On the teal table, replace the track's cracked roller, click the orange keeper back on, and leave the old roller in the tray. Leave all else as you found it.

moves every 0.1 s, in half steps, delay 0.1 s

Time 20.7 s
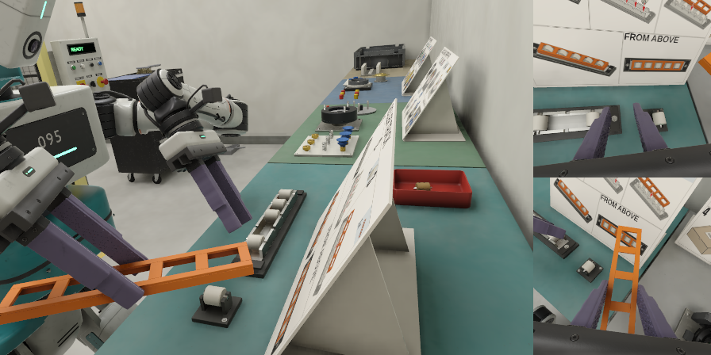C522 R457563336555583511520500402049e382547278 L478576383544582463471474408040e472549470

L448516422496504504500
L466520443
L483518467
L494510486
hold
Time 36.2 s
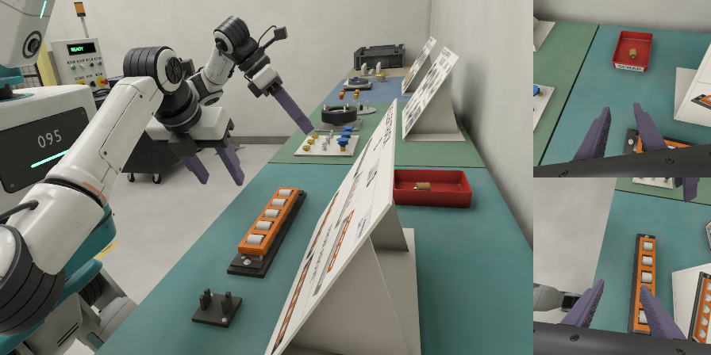C522 R471566415517583553595500469064e432549322 L518557464557582501503500400040e450536522

hold
hold
hold
hold
hold
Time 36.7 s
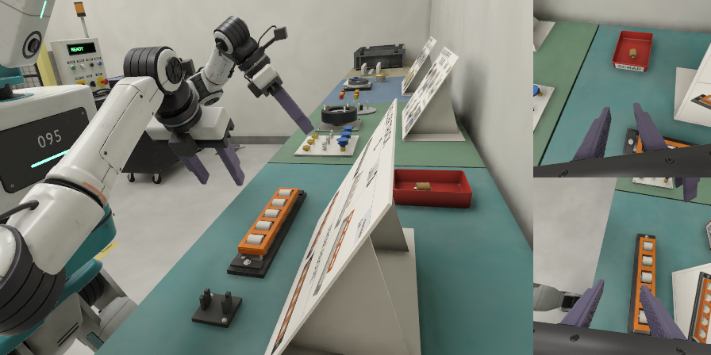C522 R472566415517583553595500469064e432549322 L518557463557582501503500400040e450536522

done
